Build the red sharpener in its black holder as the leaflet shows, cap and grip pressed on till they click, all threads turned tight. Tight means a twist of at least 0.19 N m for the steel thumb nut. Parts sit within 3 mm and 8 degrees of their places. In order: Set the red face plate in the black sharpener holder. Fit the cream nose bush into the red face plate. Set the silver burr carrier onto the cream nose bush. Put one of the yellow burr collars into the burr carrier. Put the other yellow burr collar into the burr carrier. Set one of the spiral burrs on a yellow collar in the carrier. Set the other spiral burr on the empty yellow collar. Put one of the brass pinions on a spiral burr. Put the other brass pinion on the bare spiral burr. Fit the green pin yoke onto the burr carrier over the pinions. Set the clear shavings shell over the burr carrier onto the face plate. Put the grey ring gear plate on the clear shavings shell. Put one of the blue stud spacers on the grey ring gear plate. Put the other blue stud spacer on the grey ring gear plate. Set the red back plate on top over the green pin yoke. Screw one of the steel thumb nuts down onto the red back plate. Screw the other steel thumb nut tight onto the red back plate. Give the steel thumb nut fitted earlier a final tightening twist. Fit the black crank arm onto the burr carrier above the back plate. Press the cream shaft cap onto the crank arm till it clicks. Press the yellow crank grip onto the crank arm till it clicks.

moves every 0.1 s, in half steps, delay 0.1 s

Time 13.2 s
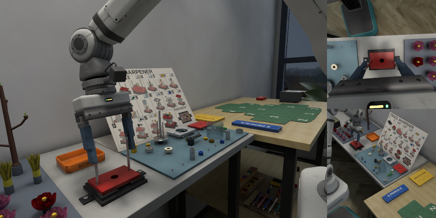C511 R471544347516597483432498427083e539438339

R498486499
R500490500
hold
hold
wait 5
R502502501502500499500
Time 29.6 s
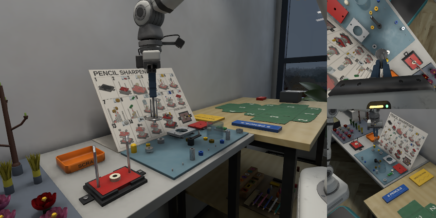C511 R490518395499600500509500400007e562429347

R462472405
R463476403
R463480403
R462482405
R463488409
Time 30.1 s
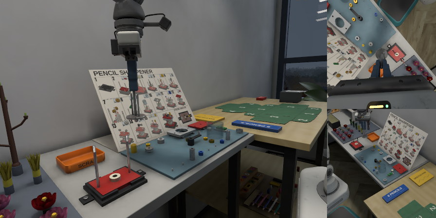C511 R479511369499600500509500400007e563427338

R467498417
R474512434
R482524450
R487536467
R491544476
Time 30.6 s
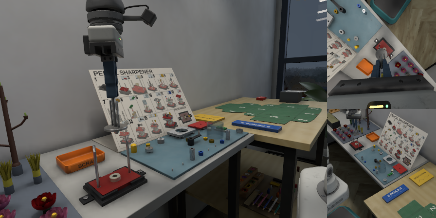C511 R472514351499600500509500400007e559428333

R495548484
R497548489
R498550493
R499548498
R500544500
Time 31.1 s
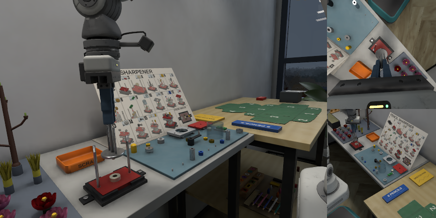C511 R470527348499600499509500400007e554430333

R500534500
R500520500
hold
hold
hold
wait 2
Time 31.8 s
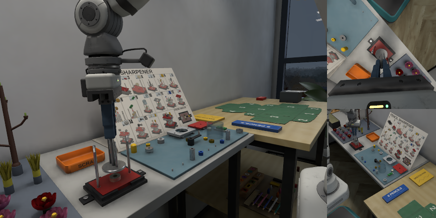C511 R470533348499600499509500400007e551431334

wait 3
R501506498
R501514498
R500516500
R500514500
R500514500
R500514500
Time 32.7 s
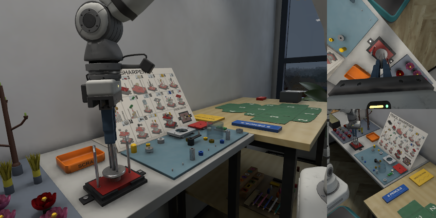C511 R470537348499600499509500400007e550432334

R502508501
hold
hold
hold
R500500500500502500510
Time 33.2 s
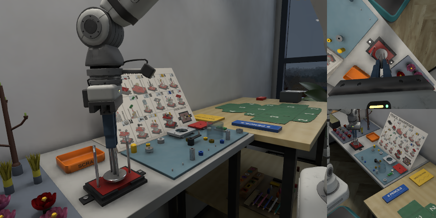C511 R470539348499600499509500400007e549432334

R500500500500502500509
hold
hold
hold
hold
R500476500
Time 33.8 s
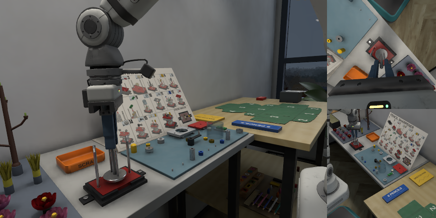C511 R470539348499600499508500400016e549432334

R501452502502500501511
R506442521
R511452541501504502500
R514484563504522507500
R520520577508538515500
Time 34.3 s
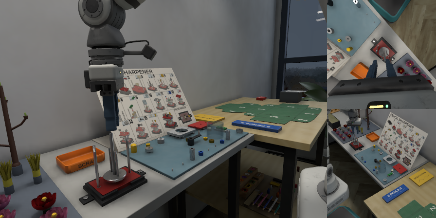C511 R471528352498600501507501400027e554430334

R520542586507540517500
R521550588506536514500
R520552586506534514500
R520552586505532516500
R522550586504532516500
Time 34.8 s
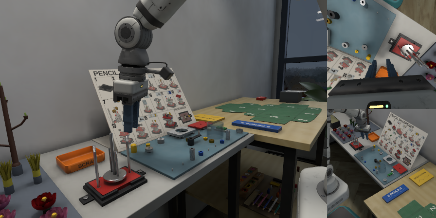C511 R477538374486599509473505404027e557430340

R522552586504532516500
R520548577504528516500
R518540566502524513500
R512528550501518509500
R507518533502512507500
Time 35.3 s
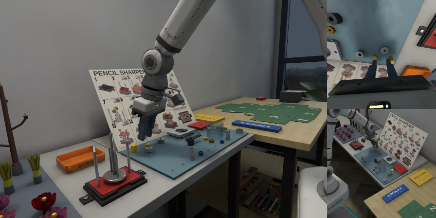C511 R483551395476596516447501415027e554433350

R504510516501506504500
R503502505
hold
hold
R500500500
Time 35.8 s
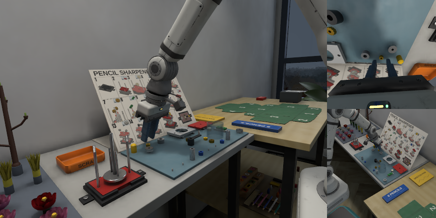C511 R484554400474595518443500418027e554434352

hold
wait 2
R500512500
R500524500
R500526500
R500520500
